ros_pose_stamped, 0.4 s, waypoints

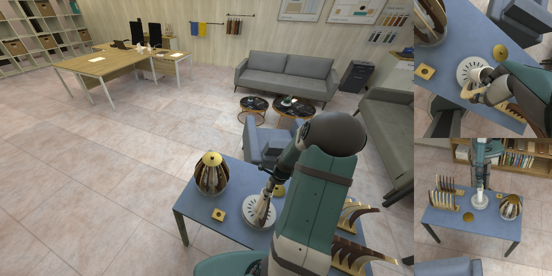R 406 -147 1077, -48 36 -80, 64 -48 -60, 4, tips 15 32 124, 15 61 125, 5 41 63. Base. Camera 24 168 1820, 75 -4 -66, -6 -100 0
pose: {position: {x: 0.4056, y: -0.1471, z: 1.0771}, orientation: {x: -0.850, y: -0.422, z: 0.141, w: 0.284}}
gripper: {position: 0.0040}
thumb: {thumb_x: 0.0155, thumb_y: 0.0319, thumb_z: 0.1242}
index: {index_x: 0.0154, index_y: 0.0613, index_z: 0.1255}
middle: {middle_x: 0.0053, middle_y: 0.0406, middle_z: 0.0633}
base: {forward: 0.0000, left: 0.0000, turn_left: 0.000}

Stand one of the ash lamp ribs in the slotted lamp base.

pose: {position: {x: 0.3987, y: -0.1415, z: 1.0710}, orientation: {x: -0.847, y: -0.427, z: 0.141, w: 0.284}}
gripper: {position: 0.0000}
thumb: {thumb_x: 0.0165, thumb_y: 0.0452, thumb_z: 0.1203}
index: {index_x: 0.0175, index_y: 0.0483, index_z: 0.1214}
middle: {middle_x: 0.0054, middle_y: 0.0411, middle_z: 0.0633}
base: {forward: 0.0000, left: 0.0000, turn_left: -0.001}
